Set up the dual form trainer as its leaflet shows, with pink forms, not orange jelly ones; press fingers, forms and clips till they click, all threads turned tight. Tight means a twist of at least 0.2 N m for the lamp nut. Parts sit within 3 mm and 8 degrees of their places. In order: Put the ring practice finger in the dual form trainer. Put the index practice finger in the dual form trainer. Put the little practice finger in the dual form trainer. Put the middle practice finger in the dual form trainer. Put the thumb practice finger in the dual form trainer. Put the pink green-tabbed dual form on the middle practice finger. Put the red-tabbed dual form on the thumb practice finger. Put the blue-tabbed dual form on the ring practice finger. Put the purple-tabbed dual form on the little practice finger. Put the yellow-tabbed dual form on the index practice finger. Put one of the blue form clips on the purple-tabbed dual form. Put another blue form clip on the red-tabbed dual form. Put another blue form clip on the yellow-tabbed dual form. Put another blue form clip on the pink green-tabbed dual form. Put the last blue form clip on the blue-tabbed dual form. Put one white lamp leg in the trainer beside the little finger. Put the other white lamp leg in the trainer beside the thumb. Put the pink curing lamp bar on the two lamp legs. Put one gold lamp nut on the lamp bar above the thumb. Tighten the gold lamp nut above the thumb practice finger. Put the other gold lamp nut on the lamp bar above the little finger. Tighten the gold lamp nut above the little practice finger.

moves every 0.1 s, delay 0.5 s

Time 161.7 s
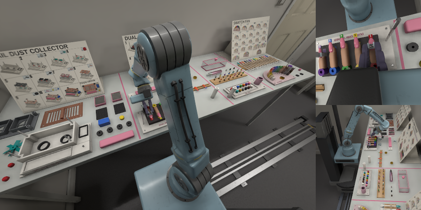C549 R492612336530562427407500463013e502530314

R501498500
hold
R501498500500499500500
hold
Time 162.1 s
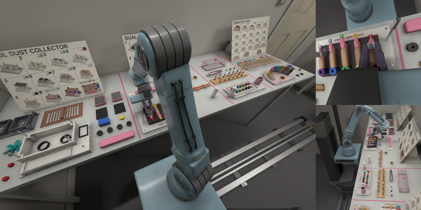C549 R492612335530561427407501462013e502530314

hold
R501498500499500500510
R501498500499500500507
hold
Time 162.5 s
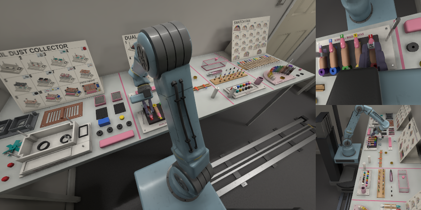C549 R492612335530561427407501462013e503529314

hold
R500498501
R501495503
R499491507501499500507
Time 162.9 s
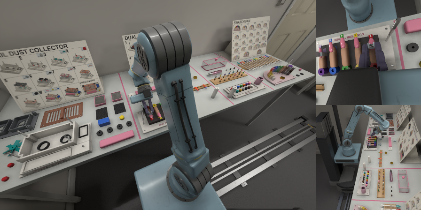C549 R492612335531561427408501462016e503530314

R495487512502498501500
R489489520506492503500
R483497530511484506500e496503503
R478507538515477510500
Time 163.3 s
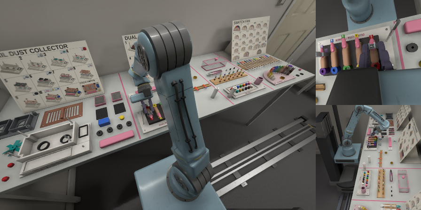C549 R492611336531561427408501462020e503529314

R475515543517473513500
R475519539516473514500
R480520532513477513500
R487518521509484511500
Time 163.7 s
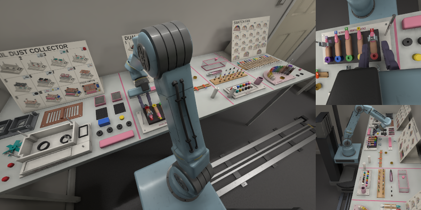C549 R489606343535566434411500454027e503529314

R495514511505491507500
R499509504
R500504501
hold
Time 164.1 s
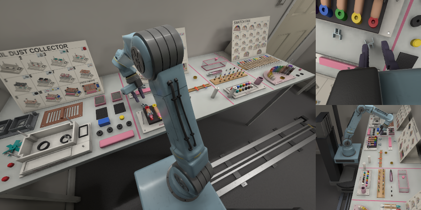C549 R479613360539585466435499424027e499532316

hold
hold
hold
hold
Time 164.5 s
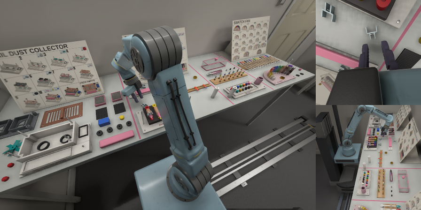C549 R476618364536590475444499417027e498532317

hold
R502505498
R504509497
R505514495
R506517494
R505515495
R503510497
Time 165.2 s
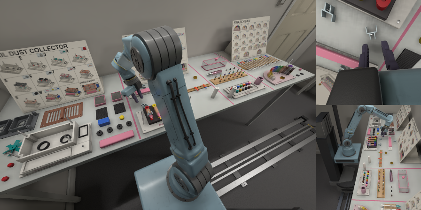C549 R476618364535590475444499417027e498532317

hold
R500501499
R500500500500499500481
R500500500
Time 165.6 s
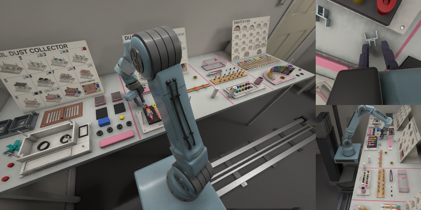C549 R479625362536590475444499417027e498532317

hold
hold
hold
hold
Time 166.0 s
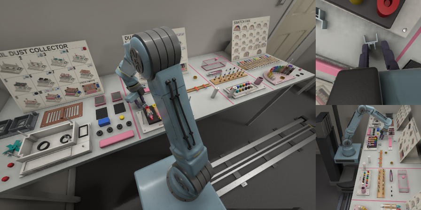C549 R479626361536590475444499417027e498533317

hold
hold
R500495500
R500489500501499501500
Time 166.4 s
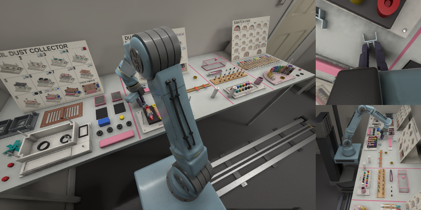C549 R479626361536590476445499417013e498533317

R501483500503493504500
R502479500504485508500
R503480500506476513500
R503484499506470518500
R503486497504467520500
R503489497502467521500
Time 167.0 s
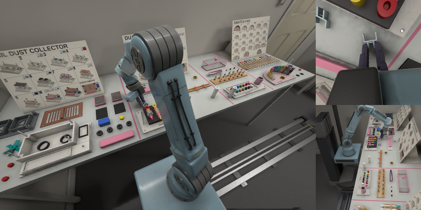C549 R479623361535591477446500416013e499532316

R503491496500469520500
R503492495498471518500
R503493494496472517500
R503494494494473516500
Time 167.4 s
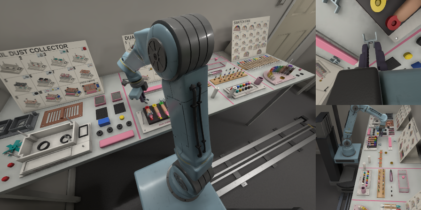C549 R480615361519598495482499402013e509525305

R503495493492473515500
R504495492491472514500
R505494491489471513500
R506494490487469513500
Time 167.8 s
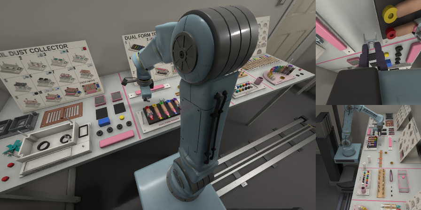C549 R482611359490599496528499404013e520521297

R509495488483466513500e504509532
R511495486480464512500e504512537
R513495485479463509500e502515538
R513495483478462506500
